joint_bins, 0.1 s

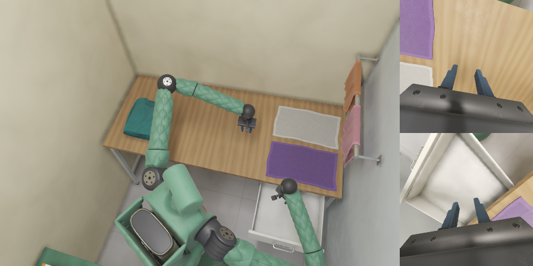R joints 43 59 -42 133 -104 108 -113, 560 -291 952, 0 0 -100, 9 100 0, 35. L joints 120 38 -124 110 108 -70 91, 731 154 1052, 0 0 -100, -50 87 0, 41. Torso joints 668. Base. Camera -103 -501 2698, 31 44 -84, 72 -69 -10

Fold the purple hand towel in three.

136 126 119 126 129 127 127 81 126 125 128 125 128 129 128 95 128 128 128 128
